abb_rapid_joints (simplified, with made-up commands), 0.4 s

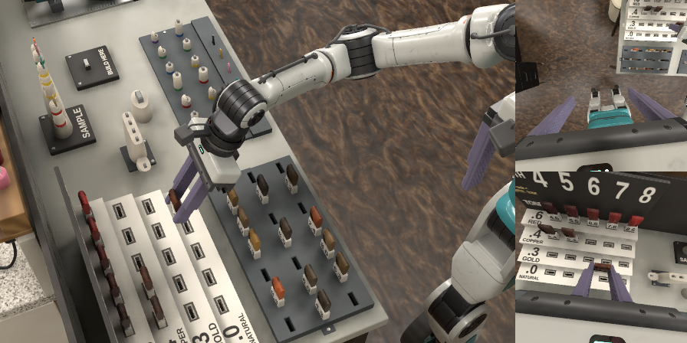R joints 33 49 -19 90 43 -81 23, 590 -448 918, 49 -9 -87, -19 -98 0, 33. L joints 145 8 -104 72 143 -103 64, 372 12 1297, 0 0 -100, 0 -100 0, 128. Torso joints 400. Camera 869 206 1991, -33 -48 -81, -83 56 1
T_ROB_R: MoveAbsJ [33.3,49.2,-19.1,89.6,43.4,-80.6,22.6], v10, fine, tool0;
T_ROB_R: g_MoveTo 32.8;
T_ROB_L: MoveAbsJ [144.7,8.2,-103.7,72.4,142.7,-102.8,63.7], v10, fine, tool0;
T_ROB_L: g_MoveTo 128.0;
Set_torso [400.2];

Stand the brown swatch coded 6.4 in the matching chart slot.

T_ROB_R: MoveAbsJ [47.8,36.7,-26.3,67.2,36.8,-74.9,16.4], v300, fine, tool0;
T_ROB_R: g_MoveTo 22.8;
T_ROB_L: MoveAbsJ [144.6,8.2,-103.6,72.4,142.8,-102.8,63.7], v10, fine, tool0;
